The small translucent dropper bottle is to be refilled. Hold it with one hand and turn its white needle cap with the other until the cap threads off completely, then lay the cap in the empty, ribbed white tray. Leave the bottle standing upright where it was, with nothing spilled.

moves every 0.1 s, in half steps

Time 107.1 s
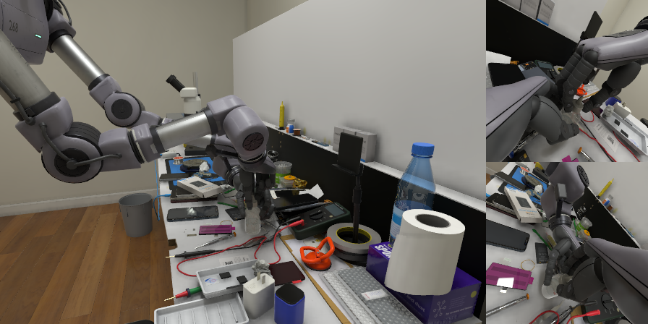C516 R507575415500600500528500596020t515527625i522564625m505561626r489540566l473538560e424533376 L507584415489549414401502514032t517476624i523430625m505430624r488457556l472460551e419522452

Ri499495500m500500499
Ri499494499
Ri499495500
Rt500511497i500496498m500496498l500500499
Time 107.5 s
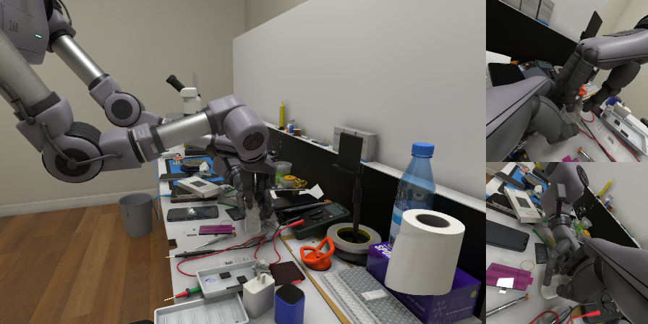C516 R507575415500600500528500596018t515527625i522560626m505562625r489540566l473538560e424533376 L507584415489549414401502514032t517476624i523430625m505430624r488457556l472460551e419522452

Rt502527491i499488495m500488495r500500497l500500497
Rt505540481i498481491m500482491
Rt504535485i499483493m500485493r500500497l500500497
Rr500500497l500500498
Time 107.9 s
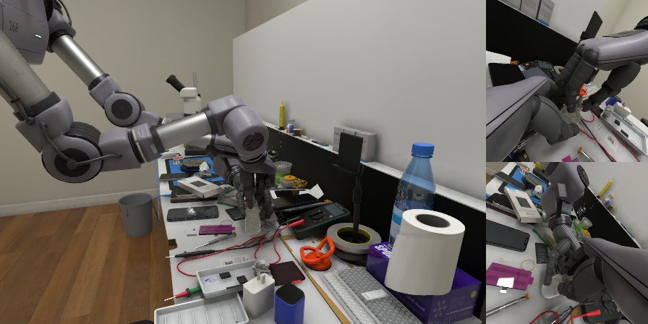C516 R507575414500600500528500596013t515531624i521559625m505560624r489540563l473538557e424533376 L507584415489550414401502514032t517476624i523430625m505430624r488457556l472460551e419522452

Rt505533486l500500498
Rt505535484i499482492m500483492r500500497l500500498
Rt506539480i498479491m500481490r500501497l500500498
Rt507543476i498477489m500479488l500501498
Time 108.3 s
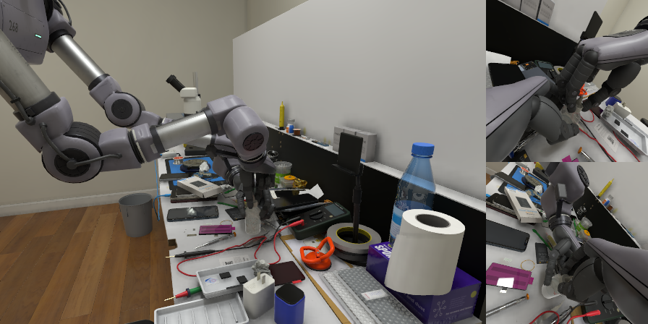C516 R507575415500600500528500596013t514531624i521558625m505560625r489540560l473538555e424533376 L507584415489550414401502514032t517476624i523430625m505430624r488457556l472460551e419522452

Rt505535483i499482492m500483491
Rt502513497i500494498m500494498r500499501l500500501
Rt500499500i500501500m500500501
Rt500499500m500501500
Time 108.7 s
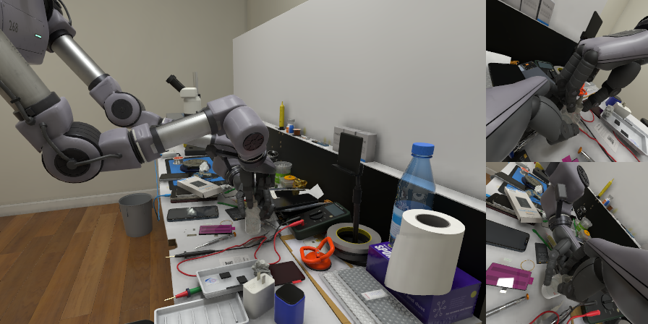C516 R507575415500600500528500596016t515529624i522560625m505561625r489540559l473538554e424533376 L507584415489550414401502514032t517476624i523430625m505430624r488457556l472460551e419522452

Ri500501500
Rt500500499m500501499
Rt500498500i500503500m500503500
Rt500496500i501507500m500506500r500500502l500500501
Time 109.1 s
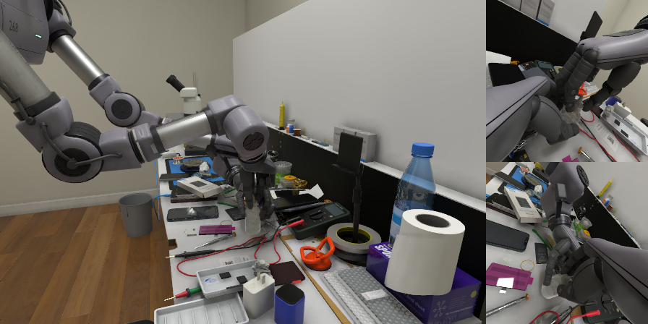C516 R507575415500600500528500596019t515528624i522561625m505562625r489540559l473538554e424533376 L507584415489550414401502514032t517476624i523430625m505430624r488457556l472460551e419522452

Rt500497500r500500504l500500503
R497502500t500499500i500504500m500503500r500500505l500500504
Rt500501500r500500504
R499502499
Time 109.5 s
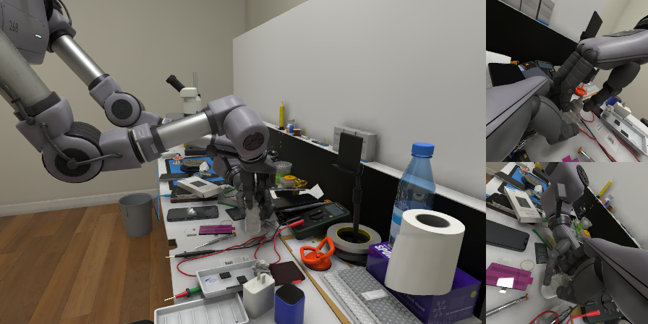C516 R507575415500600500528500596028t515525624i522568625m505568625r489540564l473538558e424533376 L507584415489550414401502514032t517476624i523430625m505430624r488457556l472460551e419522452

Rl500500501
Rr500500501
hold
hold
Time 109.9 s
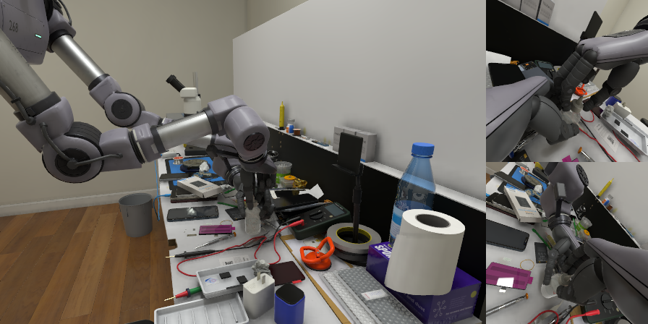C516 R507575414500600500528500596027t515526624i522568625m505568625r489540566l473538559e425533376 L507584415489550414401502514032t517476624i523430625m505430624r488457556l472460551e419522452

Rt500503500i500497500m500497500
Rt500505500i500495500m500496500
Ri500495500m500496500
Rt500501500i500495500m500496500
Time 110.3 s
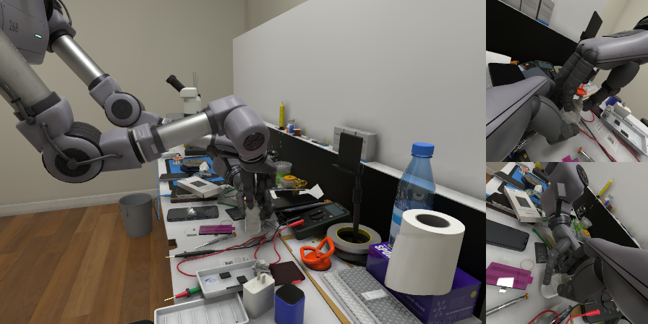C516 R507575414500600500528500596020t515529624i522563625m505564625r489540566l473538559e425533376 L507584415489550414401502514032t517476624i523430625m505430624r488457556l472460551e419522452

Rt500499500i500495500m500496500
Ri500497500m500496500
Ri500500499m500495500
Rt501511497i500494498m500497498
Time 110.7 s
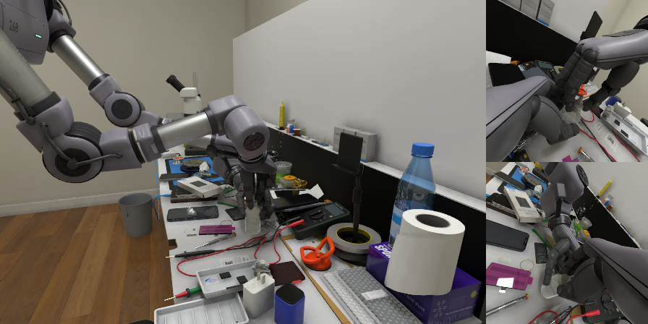C516 R507575415500600500528500596018t514527625i522561626m505560626r489540566l473538559e425533376 L507584415489550414401502514032t517476624i523430625m505430624r488457556l472460551e419522452

Rt503530489i499485494m500489494r500500498l500500498
Rt504536485i498481493m500485492r500500497
Rt504534486r500500497l500500497
Rr500500497
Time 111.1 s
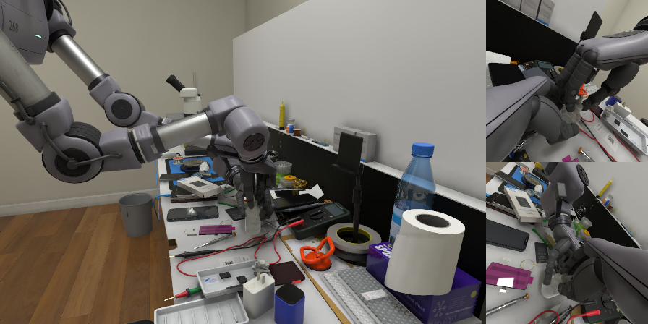C516 R507575414500600500528500596014t514531624i522560625m505560625r489540564l473538557e425533376 L507584415489550414401502514032t517476624i523430625m505430624r488457556l472460551e419522452

Rt505533485r500500497l500500498
Rr500500497l500500498
hold
R499500501500492500500m500485492r500501497l500501498
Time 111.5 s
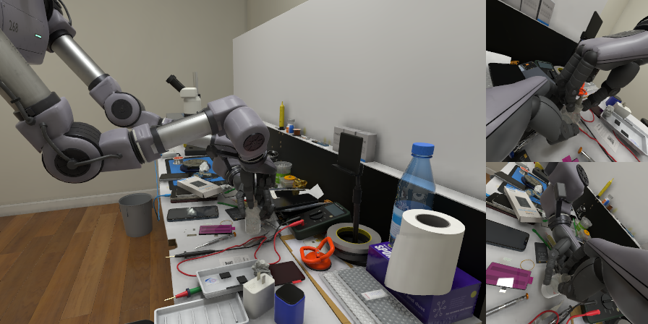C516 R507575414500600500528500596013t514531624i522560625m505560625r489540560l473538554e424533376 L507584415489550414401502514032t517476624i523430625m505430624r488457556l472460551e419522452

R499500501500478500500
R497500500500460500500r500501498l500501498
R497500500500444500500t504535484i498480492m500484492r500501498l500501498
R499500499500450500500t504537481i498478490m500483491
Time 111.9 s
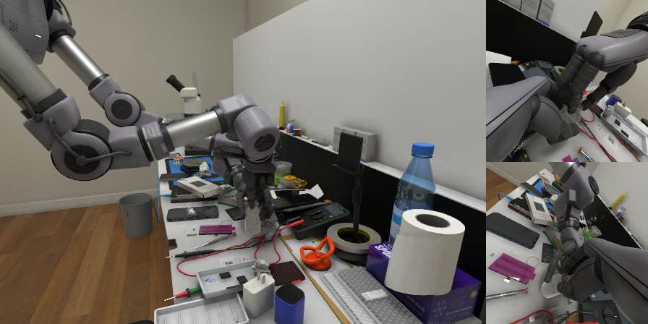C516 R507575414500600500503500600013t517532624i522560626m505559624r488541557l472539552e431531375 L507584415489550414401502514032t517476624i523430625m505430624r488457556l472460551e419522452

R499500501500472500500t503539480i498477490m500482491r500501499l500501499
Rt502542476i498474488m500481489r500501500
Rt502543475i498473487m500480488r500501500
Rt501543475m500481489
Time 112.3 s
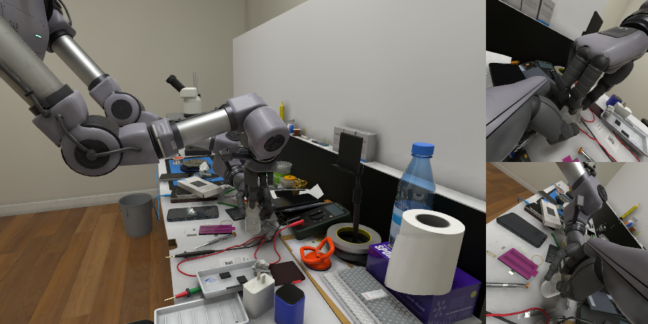C516 R507575414500600500491500600012t519532624i522560626m505558624r488543556l472540551e434529375 L508584415489550414401502514031t517477624i522431625m505430624r488457556l472460551e419522452

R497500500500488500500
R497500500500468500500
R497500500500462500500
hold
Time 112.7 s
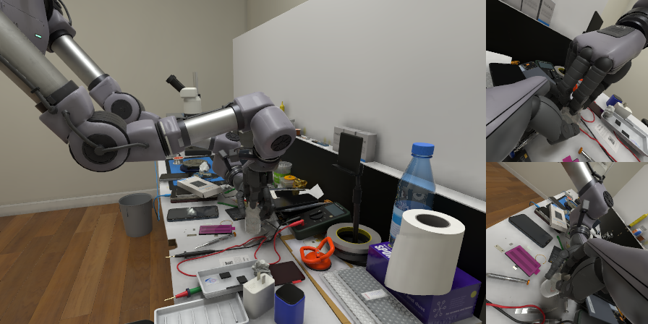C516 R507575414500600500475500597012t520533624i522561626m505558624r488543556l472540551e438527375 L508584415489550414401502513031t518477625i522431625m505431623r488457556l472460551e419522451

R497500500499492501500t498542476
Lt502452476m500521493
R497500500500498500500
R496500499500490500500
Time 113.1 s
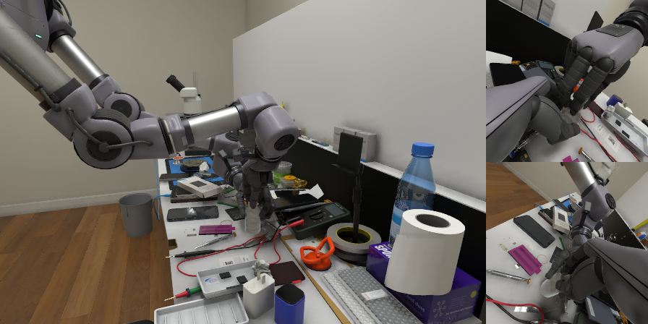C516 R507575414500600500472500596012t520533624i522561626m505558624r488543556l472540551e439527375 L508584415490550414401502513031t518477625i522431625m505431623r488457556l472460551e418523451

R497500500500474500500t496542476
R497500500500472500500
R499500499500484500500
hold
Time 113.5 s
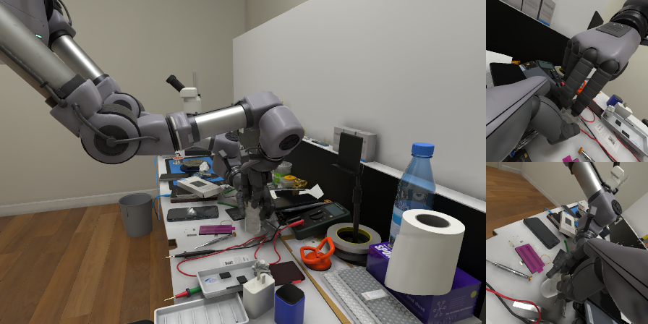C516 R507575414500600501460499591012t518532624i522561626m505559624r488543556l472540551e442524376 L507584415490550414401501513031t518477625i522431625m505431624r488457556l472460551e418523451

hold
hold
hold
Rt497542476
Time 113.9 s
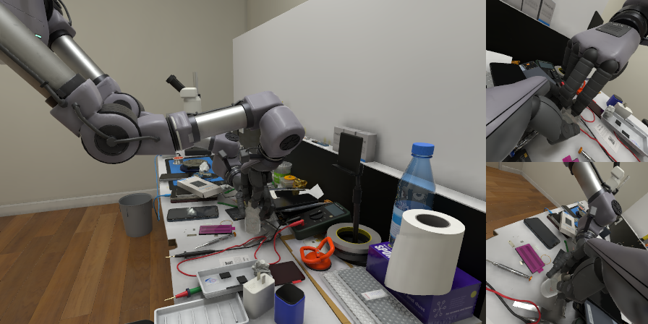C516 R507575414500600501460499591012t518532624i522561626m505559624r488543556l472540551e443524376 L507584415490550414401501513031t518477625i522431625m505431624r488457556l472460551e418523451

R499500499
hold
hold
R499500499499464499500
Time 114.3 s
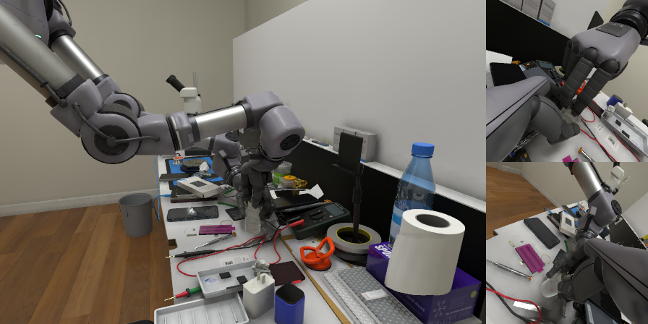C516 R507575414500600500460499592012t516532623i522561626m505559624r488543556l472540551e443524376 L507584415490550414401501513031t518477625i522431625m505431624r488457556l472460551e418523451

R499500499499436499500
R500500500500448500500
R497500500 Lt500452476i498524492
R496500499t500541477m500479488
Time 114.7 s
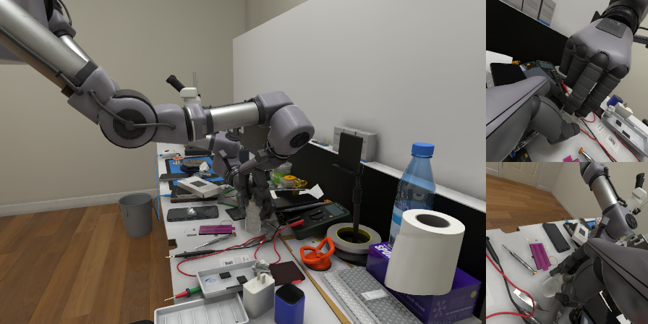C516 R507575414500600500435500576012t509533623i522560625m505561625r488543556l472540551e449518379 L508584415490550414401501513031t519476624i522431625m505430624r488457556l472460551e418523451

Rt510539479i498476488m500476487
Rt513530488i499485493m500481490 L489514497t501454477i498525491m500523491
R501498499t509509499i500498499m500494498
R500498497t505498502i500504502m500501501
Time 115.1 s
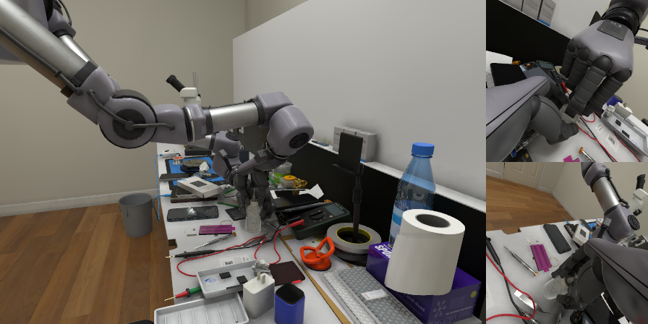C516 R506575414499600500434499575008t497534621i521554623m505561625r488543556l472540551e449518379 L508584415489550414401501513031t517475624i523430625m505429625r488457556l472460551e419522452

R499498496t504499501i500504501
R499500496t502500500m500501500
Rt502500499i500501499
Rt501498499i500502499m500502499
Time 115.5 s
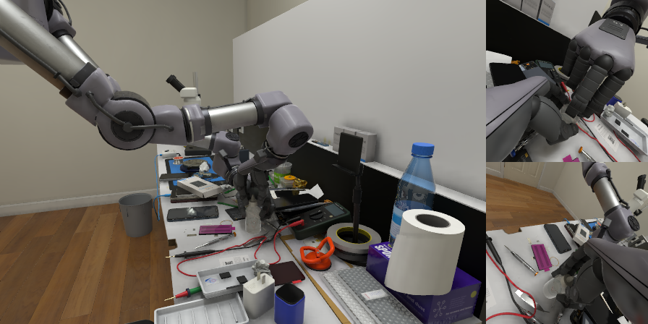C516 R506575413500600500434500575014t500532622i521559625m505564626r488543556l472540551e448519379 L507584415489550414401501514031t516475624i523430625m505429625r488457556l472460551e419522452

Rt506493501i501508500m500506499r500499503l500499502
Rt511491502i501512500m500509499r500498506l500499504
Rt511494503i501509501m500506500r500497507l500499504
Rt507499502i500503501m500500501r500499505l500499505
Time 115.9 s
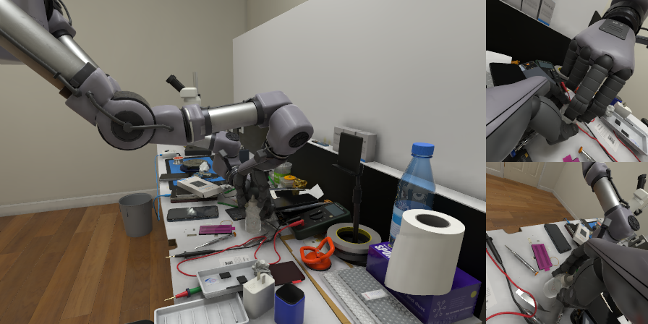C516 R507575413500600500434500575032t510524623i523570625m505573625r489540562l473539555e448519379 L507584415489550414401501514031t516475624i523430625m505429625r488457556l472460551e419522452

R497500503500504500500t504501501m500497501r500500504
R499500504500508500500i500498500m500497500l500499503
R499500507500518500500i500499500m500498500r500500502l500499502
R499502504500530500500t501500500
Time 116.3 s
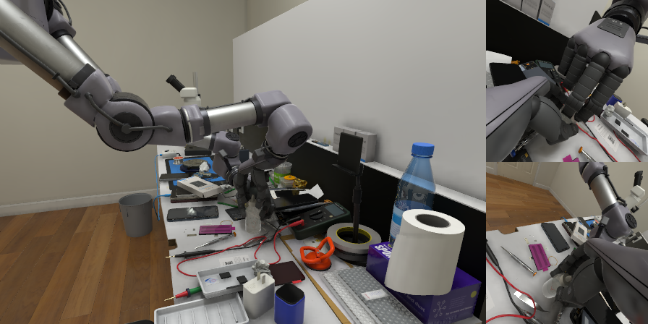C516 R507574414500600500439500579030t514525624i522569625m505569625r489540566l473538559e447520378 L507584415489550414401501514031t516475624i523430625m505429625r488457556l472460551e419522452

R497502503500548500500
R497502500500564500500
R497502500500584500500
R497502500500596500500
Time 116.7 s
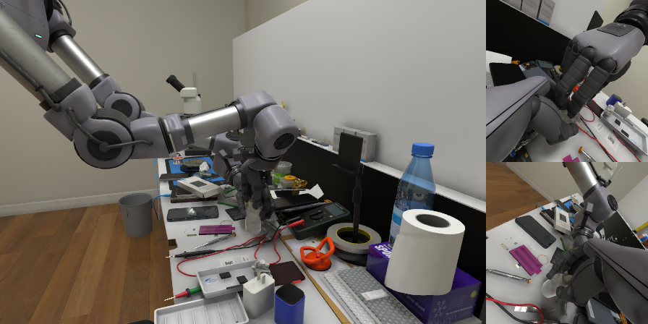C516 R507575414500600500479501598029t515525624i522569625m505569625r489540566l473537559e437528375 L507584415489550414401501514031t516475624i523430625m505429625r488457556l472460551e419522452

R496500501501588501500 Lt504455478i498526491m500525490
R497500500501566501500
R497500500500538500500
hold
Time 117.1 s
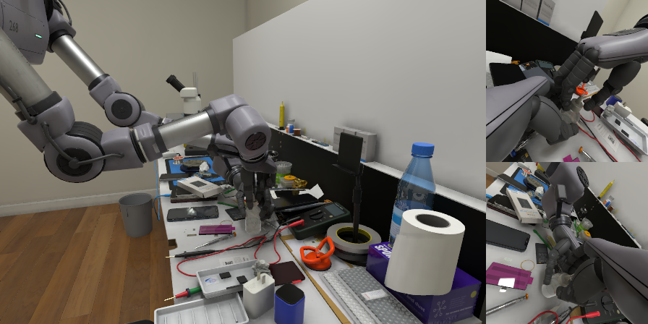C516 R507574415499600500527500596029t515525624i522569625m505569625r489540566l473537559e425533376 L507584415489550414401501514031t516475624i523430625m505429625r488457556l472460551e419522452

hold
hold
R497502500500500500500
hold
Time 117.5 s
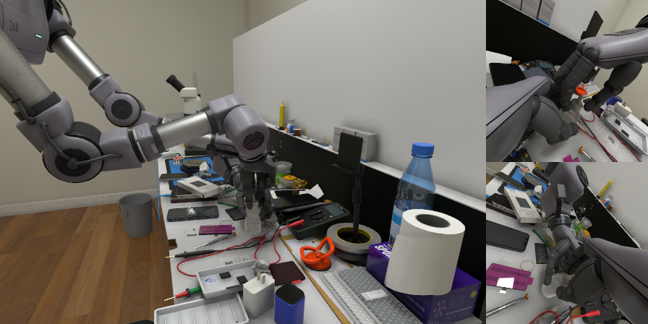C516 R507574415500600500528500596029t515525624i522569625m505569625r489540566l473537559e424533377 L507584415489550414401501514031t517475624i523430625m505429625r488457556l472460551e419522452

R500502500t500503500i500496500m500496500
R501502501t500504500i500495500m500495500
R503500500t500504500i499495500m500495500
R500502500t500504500i499495500m500495500
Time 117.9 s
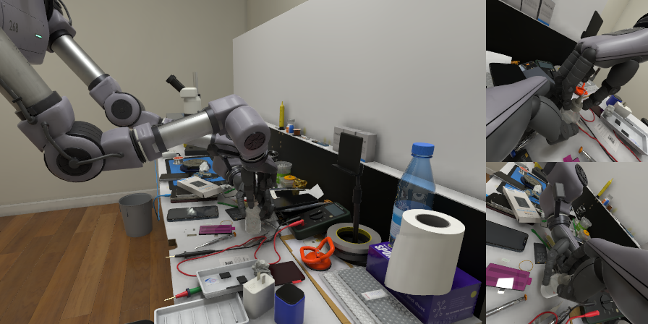C516 R508574415500600500528500596021t515528624i522564625m505564625r489540566l473537559e425533377 L507584415489550414401501514031t517475624i523430625m505429625r488457556l472460551e419522452

Rt500499500i499495500m500495500
Ri499494500m500495500
R497500500i500499500m500495500
Rm500494500
